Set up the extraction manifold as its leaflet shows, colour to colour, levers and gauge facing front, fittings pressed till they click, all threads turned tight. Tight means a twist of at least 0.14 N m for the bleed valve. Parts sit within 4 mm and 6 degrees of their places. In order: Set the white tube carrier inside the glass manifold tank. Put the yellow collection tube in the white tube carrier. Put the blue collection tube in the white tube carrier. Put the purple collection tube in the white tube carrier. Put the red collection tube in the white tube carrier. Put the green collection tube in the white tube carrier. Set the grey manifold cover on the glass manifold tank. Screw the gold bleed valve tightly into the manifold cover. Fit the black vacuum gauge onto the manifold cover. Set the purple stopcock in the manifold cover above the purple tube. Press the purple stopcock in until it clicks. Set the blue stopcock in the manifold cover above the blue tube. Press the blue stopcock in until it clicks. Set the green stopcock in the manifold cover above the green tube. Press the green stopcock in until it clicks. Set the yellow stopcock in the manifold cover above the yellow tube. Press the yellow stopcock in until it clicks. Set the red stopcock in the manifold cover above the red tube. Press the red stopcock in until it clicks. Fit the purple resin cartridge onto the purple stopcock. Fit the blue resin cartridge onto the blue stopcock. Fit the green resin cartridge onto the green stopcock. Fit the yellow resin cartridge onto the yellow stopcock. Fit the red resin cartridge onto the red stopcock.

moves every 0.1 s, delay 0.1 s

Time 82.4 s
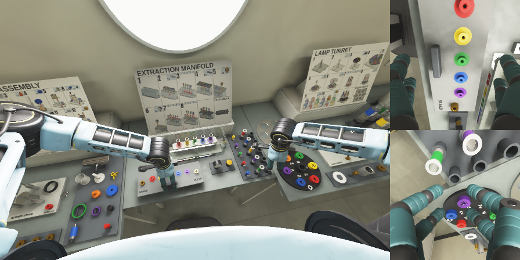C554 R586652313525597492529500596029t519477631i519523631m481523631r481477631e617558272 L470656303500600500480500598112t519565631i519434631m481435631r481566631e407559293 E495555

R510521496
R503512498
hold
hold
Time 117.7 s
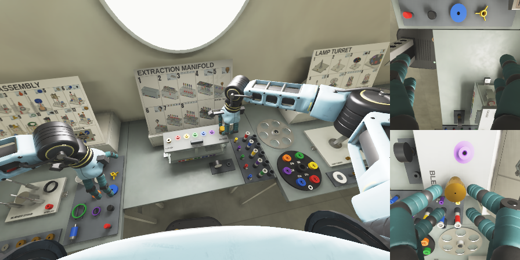C554 R534634348500600500472500596030t519477631i519523631m481523631r481477631e591558301 L425623292501600500482500598112t519566631i519434631m481434631r481566631e371549240 E495555

R498499503500473500500
hold
hold
hold
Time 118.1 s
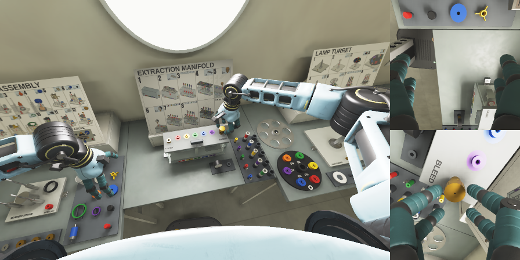C554 R533634350500600500437500577030t519477631i519523631m481523631r481477631e589558301 L425623292501600500482500598112t519566631i519434631m481434631r481566631e371549240 E495555

hold
Rt500505500i500495500m500495500r500505500
Rt500509500m500490500
Rt500504500m500494500
Rt500499500i500501500m500496500r500505500
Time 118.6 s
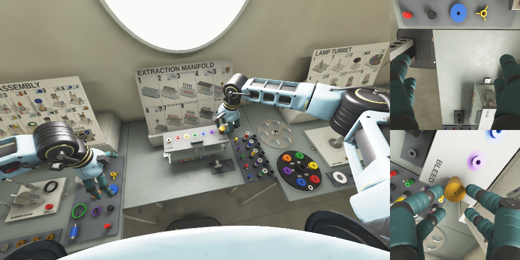C554 R533634350500600500436500577026t519479631i519521631m481521631r481479631e589558301 L425623292501600500482500598112t519566631i519434631m481434631r481566631e371549240 E495555

Rm500497500r500505500
Rt500501500i500498500m500500501r500501500
Rt500508498i500488497m500491497r500508497
Rt500514495i500479492m500483492r500517492
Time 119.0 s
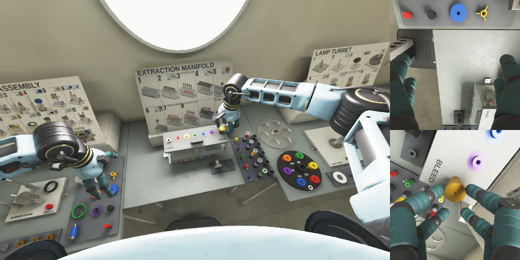C554 R533634350500600500436500577025t519480631i519521631m481515631r481484631e589558301 L425623292501600500482500598112t519566631i519434631m481434631r481566631e371549240 E495555

R501499499500503500500t500518493i500474488m500477488r500522489
R503499497500516500500m500484491
R504499494500533500500t500517493i500474488m500487493r500513493
R504499491500552500500
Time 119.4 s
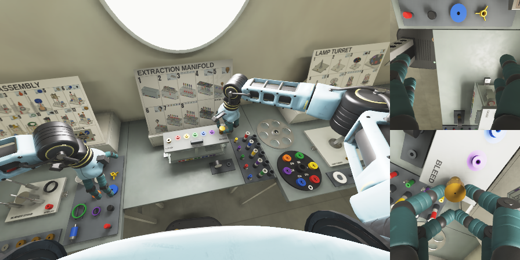C554 R533634350500600500439500580019t518483630i519518631m481505627r481494627e589558301 L425623292501600500482500598112t519566631i519434631m481434631r481566631e371549240 E495555

R504499488500565500500
R502499487500573500500e507499496
R500499487500576500500
R497499487500578500500
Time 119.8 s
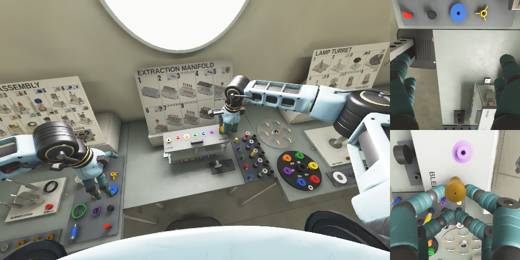C554 R534634347500600500496500600019t518483630i519518631m481505627r481494627e591558300 L425623292501600500482500598112t519566631i519434631m481434631r481566631e371549240 E495555

R495499488500578500500
R493499489500579500500
R491499491500579500500
R490499493500579500500
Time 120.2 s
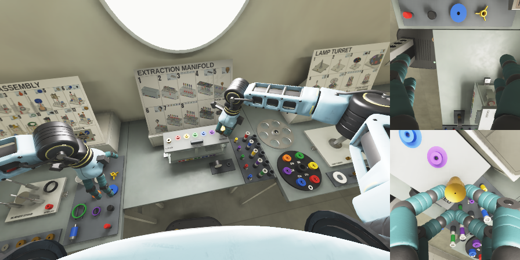C554 R533634344500600500571500570019t518483630i519518631m481505627r481494627e592559299 L425623292501600500482500598112t519566631i519434631m481434631r481566631e371549240 E495555

R489499496500579500500
R489499498501578500500e492502504
R489499501501578500500
R489499503501579500500
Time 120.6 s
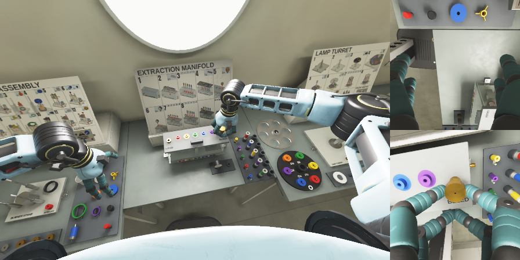C554 R529634342500600500600500493019t518483630i519518631m481505627r481494627e591561300 L425623292501600500482500598112t519566631i519434631m481434631r481566631e371549240 E495555

R490499505500579500500
R492499507500579500500
R494499509500578500500
R497499510500578500500
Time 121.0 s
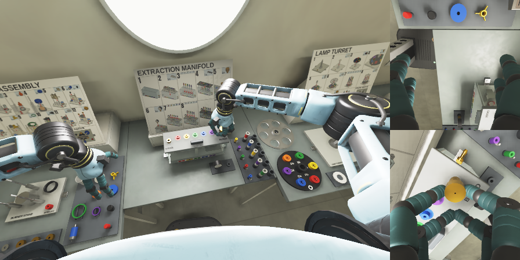C554 R526635344500600500561500421019t518483630i519518631m481505627r481494627e587562301 L425623292501600500482500598112t519566631i519434631m481434631r481566631e371549240 E495555

R499499510501579500500
R502499510501579500500
R504499510501579500500
R506499509500579500500
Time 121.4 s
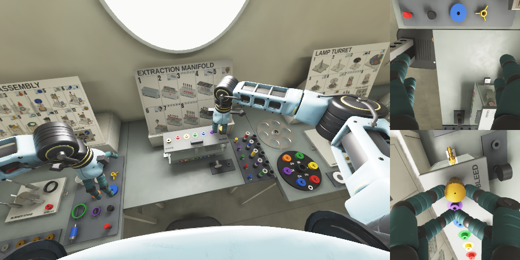C554 R525635348500600500482500402019t518483630i519518631m481505627r481494627e585564302 L425623292501600500482500598112t519566631i519434631m481434631r481566631e371549240 E495555

R508499508500578500500e499502500
R510499506500578500500e501501499
R512499504500578500500
R512499502500574500500
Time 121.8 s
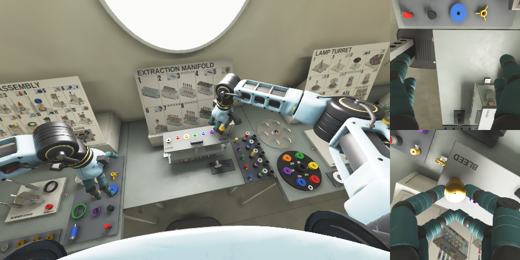C554 R527634351500600500414500448019t518483630i519518631m481505627r481494627e585565302 L425623292501600500482500598112t519566631i519434631m481434631r481566631e371549240 E495555

R512499500500566500500
R508499499500547500500
hold
hold
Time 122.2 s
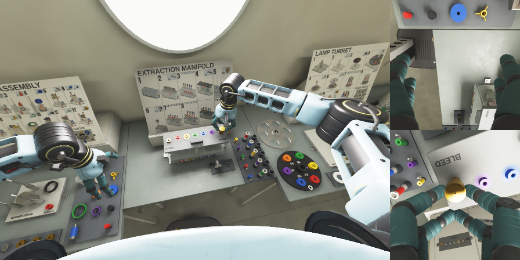C554 R531635351500600500402500518019t518483630i519518631m481505627r481494627e587566300 L425623292501600500482500598112t519566631i519434631m481434631r481566631e371549240 E495555

R501499499500504500500
hold
hold
hold
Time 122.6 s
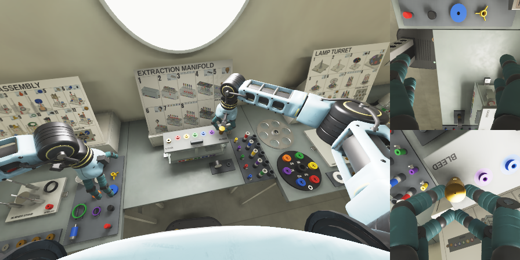C554 R531635351500600500404500528019t518483630i519518631m481505627r481494627e587567300 L425623292501600500482500598112t519566631i519434631m481434631r481566631e371549240 E495555

R501499499500498500500t500512496i500480492m500490495r500510495
R500499499500494500500t500504499i500493498m500497499r500503499
R498499499500480500500t500499500i500501500m500501500r500499500
R495499499500464500500t500497500i500503500m500503500r500497500
R492499499500447500500t500495500i500504500m500505500r500495500
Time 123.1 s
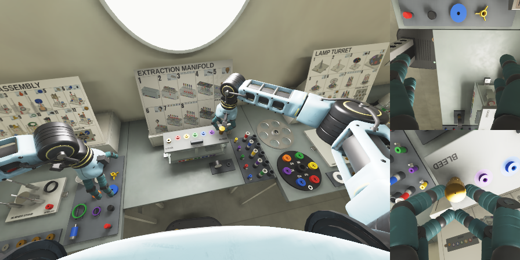C554 R531635351500600500402500522021t518482631i519520631m481506627r481493627e587567300 L425623292501600500482500598112t519566631i519434631m481434631r481566631e371549240 E495555

R490499497500435500500
R490500495500428500500t500498500m500508501r500493501
R490500493500424500500m500510503r500491503
R492499491500423500500m500510503r500491503
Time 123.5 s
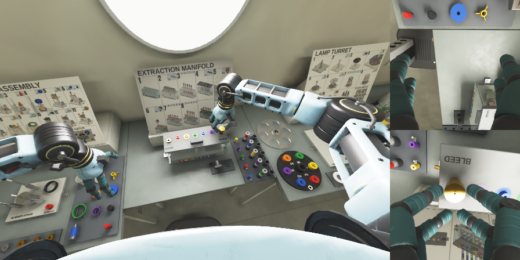C554 R528635351500600500408500461030t518477631i519523631m481511627r481488627e585566302 L425623292501600500482500598112t519566631i519434631m481434631r481566631e371549240 E495555

R493499489500422500500m500508503r500492503
R496499487500422500500t500499501e502493501
R498500487500422501500m500503501e504493500
R501500487500422501500m500502500r500498500
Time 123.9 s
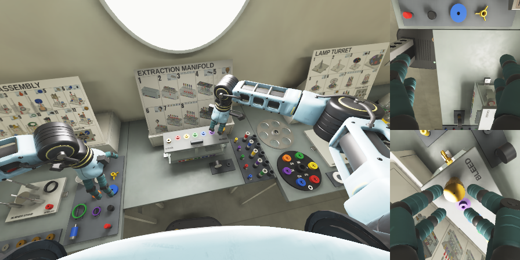C554 R525635348500600500467500406030t518477631i519523631m481521631r481479631e585565302 L425623292501600500482500598112t519566631i519434631m481434631r481566631e371549240 E495555

R503499487500422500500
R506499488500422500500m500501500r500499500
R508499489500422500500
R510500491500422500500
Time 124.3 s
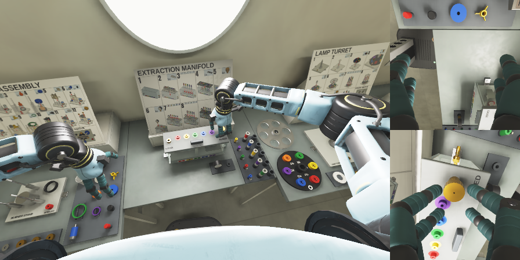C554 R526635345500600500548500413031t518476632i519523631m481523631r481477631e587563302 L425623292501600500482500598112t519566631i519434631m481434631r481566631e371549240 E495555

R511500493500422500500
R512500495500422500500
R513500497500423500500
R513499500500423500500
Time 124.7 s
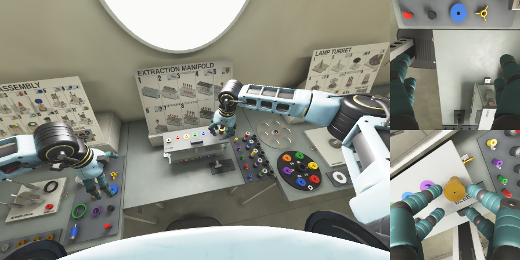C554 R529635342500600500597500478031t518476632i519523631m481523631r481477631e590561300 L425623292501600500482500598112t519566631i519434631m481434631r481566631e371549240 E495555

R512499503500422500500e506492498
R511499505500422500500
R510500507500422500500
R508499509499422500500
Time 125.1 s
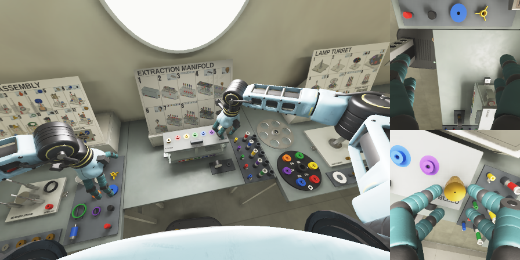C554 R532634343500600501582500557031t518476632i519523631m481523631r481477631e592559299 L425623292501600500482500598112t519566631i519434631m481434631r481566631e371549240 E495555

R506499510500422500500
R503499511500422500500
R501500511500423500500
R498500510500427500500
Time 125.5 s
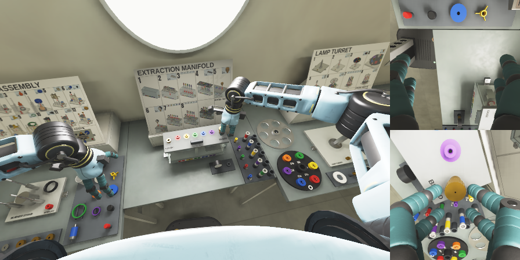C554 R534634346500600500523500597031t518476632i519523631m481523631r481477631e592558300 L425623292501600500482500598112t519566631i519434631m481434631r481566631e371549240 E495555

R497500509500434500500
R497499506500453500500
hold
hold
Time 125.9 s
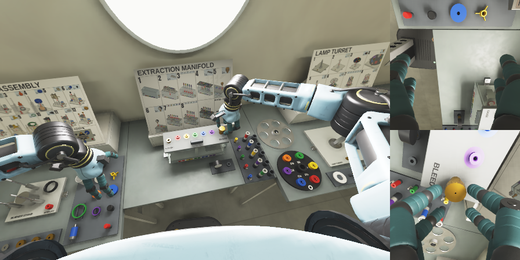C554 R533634349500600500444500583031t518476632i519523631m481523631r481477631e589558301 L425623292501600500482500598112t519566631i519434631m481434631r481566631e371549240 E495555

hold
hold
hold
Rt500506499i500495500m500496500r500505500
hold
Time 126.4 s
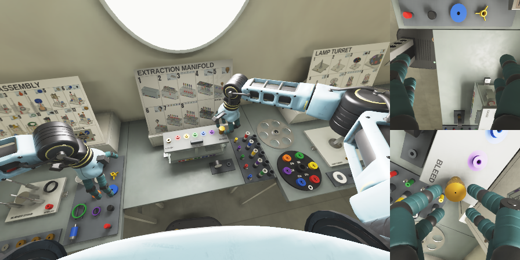C554 R533634350500600500436500577031t518476632i519523631m481523631r481477631e589558301 L425623292501600500482500598112t519566631i519434631m481434631r481566631e371549240 E495555

Rt500506500i500495500m500496500
Rt500502500i500499500m500496500r500505500
Rt500499500m500496500r500505500
R501500499m500496500
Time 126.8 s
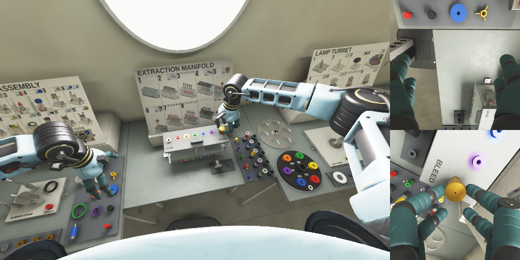C554 R533634350500600500436500577023t518481632i519521632m481519631r481482631e589558301 L425623292501600500482500598112t519566631i519434631m481434631r481566631e371549240 E495555

Rt500505499i500493498m500496499r500504499
Rt500512496i500483494m500487495r500512495
Rt500518493i500474489m500479490r500521490
Rt500518493i500473488m500480490r500520490
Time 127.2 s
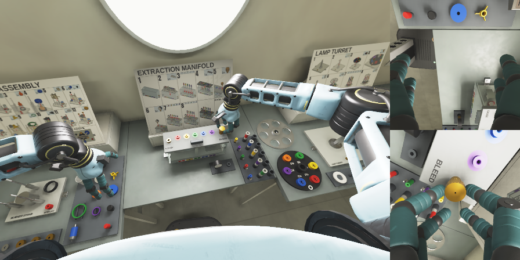C554 R533634350500600500436500577021t518482631i519520631m481513630r481488630e589558301 L425623292501600500482500598112t519566631i519434631m481434631r481566631e371549240 E495555

R501499499500502500500t500518493i500472488
R502499497500516500500i500472487
R503499494500533500500e503497499
R504499491501552500500
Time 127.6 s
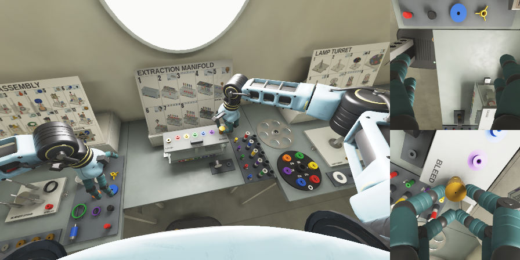C554 R533634350500600500439500580019t518483631i519519631m481506627r481495627e589558301 L425623292501600500482500598112t519566631i519434631m481434631r481566631e371549240 E495555

R504499489501565500500
R502499487500573500500
R500499487500576500500
R497499487500578500500
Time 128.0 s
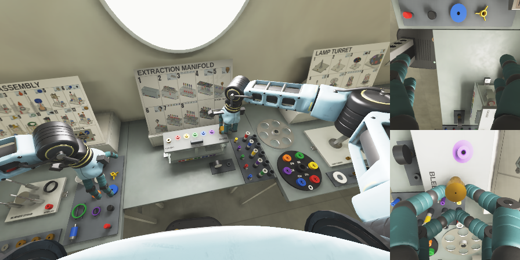C554 R534634347500600500496500600019t518483631i519519631m481506627r481495627e591558300 L425623292501600500482500598112t519566631i519434631m481434631r481566631e371549240 E495555

R495499488500578500500
R493499490500579500500
R491500491500579500500
R490499493500579500500e495503502
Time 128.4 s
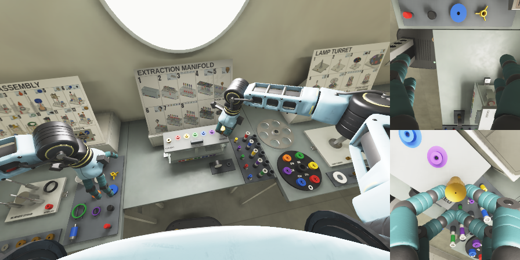C554 R533634344500600500564500577019t518483631i519519631m481506627r481495627e592559299 L425623292501600500482500598112t519566631i519434631m481434631r481566631e371549240 E495555

R489499496500579500500e493503503
R489499498501578500500e493503503
R489500501501578500500e491504504
R490499503501578500500
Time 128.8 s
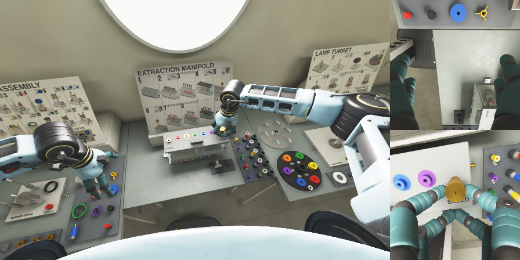C554 R529635342500600500600500493019t518483631i519518631m481506627r481495627e590560300 L425623292501600500482500598112t519566631i519434631m481434631r481566631e371549240 E495555

R491499505500579500500
R493499507500579500500
R495499509500579500500
R497499510501579500500
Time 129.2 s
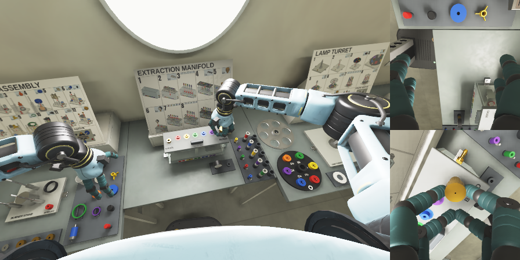C554 R526635344500600500561500421019t518483631i519518631m481506627r481495627e588562301 L425623292501600500482500598112t519566631i519434631m481434631r481566631e371549240 E495555

R499499510501579500500
R502499510501579500500
R504499510500578500500
R507499509500578500500e497502501
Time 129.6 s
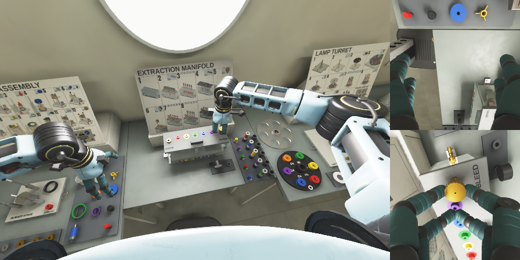C554 R525635348500600500481500402019t518483631i519518631m481506627r481495627e585564302 L425623292501600500482500598112t519566631i519434631m481434631r481566631e371549240 E495555

R508499508500578500500
R510499506500579500500
R511499504500578500500
R512499501500574500500
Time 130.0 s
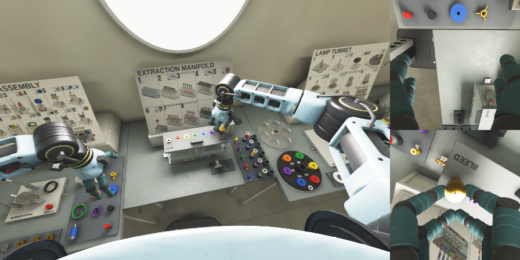C554 R527635351500600500415500448019t518483631i519518631m481506627r481495627e585565302 L425623292501600500482500598112t519566631i519434631m481434631r481566631e371549240 E495555

R511499500500566500500
R509499499500547500500
R505499499500527500500
hold
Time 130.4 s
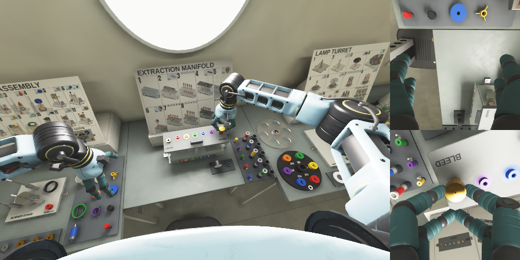C554 R530635351500600500402500518019t518483631i519518631m481506627r481495627e587566301 L425623292501600500482500598112t519566631i519434631m481434631r481566631e371549240 E495555

hold
R501499499
hold
Rt501513495i499479492m500490495r500510495
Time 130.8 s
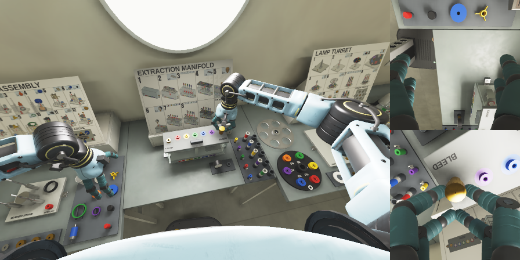C554 R531635351500600500404500528019t518483631i519518631m481506627r481495627e587566300 L425623292501600500482500598112t519566631i519434631m481434631r481566631e371549240 E495555

R501499499500498500500t500505499i500493498m500497499r500503499
R500499499500494500500t500499500i500501500m500501500r500499500
R497499499500481500500t500497500i500503500m500503500r500497500
R495500499501466500500t500495500i500504500m500505500r500495500
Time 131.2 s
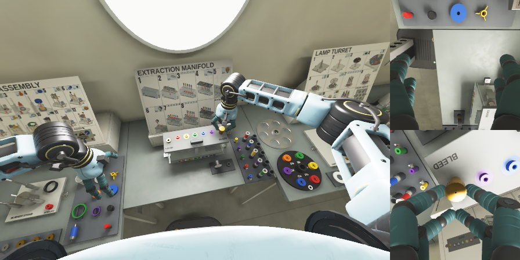C554 R531635351500600500403500524023t518482631i519521632m481507628r481493628e587566300 L425623292501600500482500598112t519566631i519434631m481434631r481566631e371549240 E495555

R492500498501449500500t500494500i500505499m500511502r500488502
R490500497500436500500i500503500m500512503r500487503
R490499495500429500500t500499500i500500499m500510503r500489503
R491499494500426500500i500499500m500507502r500493502
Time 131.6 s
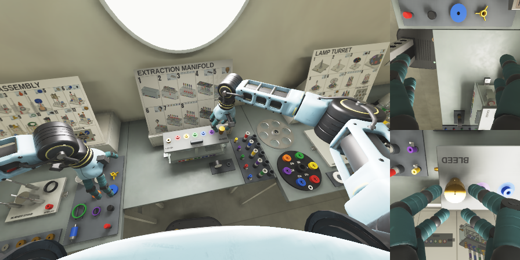C554 R528635351500600500404500471033t518476631i519525631m481518630r481483630e586566301 L425623292501600500482500598112t519566631i519434631m481434631r481566631e371549240 E495555

R492499491500425500500r500496501
R493499489500424500500e498493503
R495499488500424500500m500502500r500498500
R498500487500424500500
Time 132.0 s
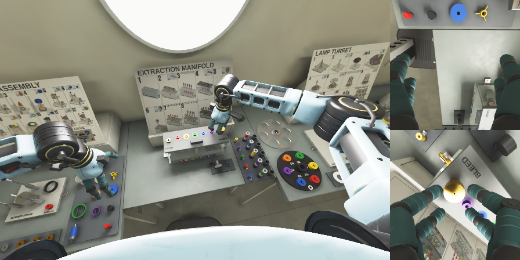C554 R526635349500600500446500416031t518477631i519524631m481522631r481478631e585565302 L425623292501600500482500598112t519566631i519434631m481434631r481566631e371549240 E495555

R500499488500424500500
R503500487500424500500
R505499488500424500500
R508500489500424500500
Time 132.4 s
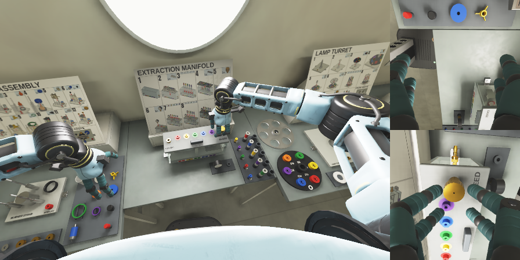C554 R525635345500600500534500406031t518477631i519524631m481524631r481476631e586563302 L425623292501600500482500598112t519566631i519434631m481434631r481566631e371549240 E495555

R509500490500424500500
R511500492500424500500
R512499494499424500500
R513499497499424500500e508492497
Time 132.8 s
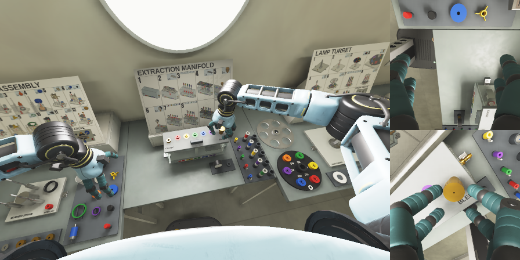C554 R528635343500600501592500460031t518477631i519524631m481524631r481476631e589562301 L425623292501600500482500598112t519566631i519434631m481434631r481566631e371549240 E495555

R512499500499424500500
R512499502500425500500
R511500503500429500500
R509500504500436500500
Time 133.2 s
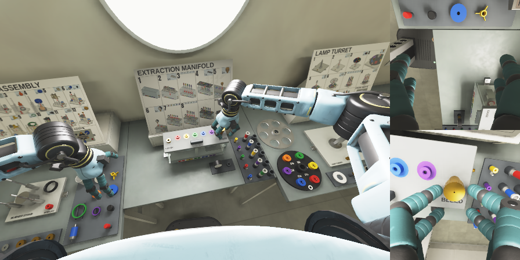C554 R532635343500600500592500539031t518477631i519524631m481524631r481476631e592559300 L425623292501600500482500598112t519566631i519434631m481434631r481566631e371549240 E495555

R506500503500454500500
hold
R502499500
hold
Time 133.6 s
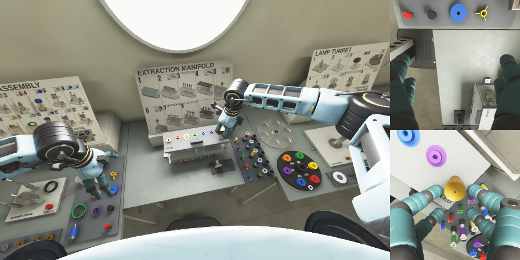C554 R533635344500600500563500577031t518477631i519524631m481524631r481476631e592559299 L425623292501600500482500598112t519566631i519434631m481434631r481566631e371549240 E495555

hold
hold
Rt500506500i500494500m500495500r500506500
Rt500512500i500488500m500489500r500512500
Rt500512500i500488500m500489500r500512500
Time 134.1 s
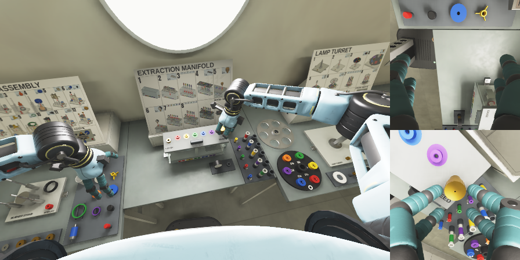C554 R533635344500600500562500578029t518478631i519523631m481523631r481477631e592559299 L425623292501600500482500598112t519566631i519434631m481434631r481566631e371549240 E495555

Rt500504498i500493497m500494498r500506498
Rt500514493i500477489m500482491r500518491
Rt501523486i500463476m500470480r500529480
R500500499500502500500t501527485i500460473m500470479r500530478
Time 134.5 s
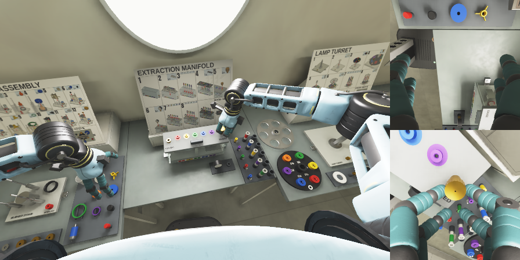C554 R533635344500600500562500578019t518483631i519518631m481511629r481490629e592559299 L425623292501600500482500598112t519566631i519434631m481434631r481566631e371549240 E495555

R499499497500516500500t500529485i500459473m500473482r500527481
R496499495500532500500t500528485m500474482r500526482
R494499494500550501500i500459473
R491499494500563501500r500526481
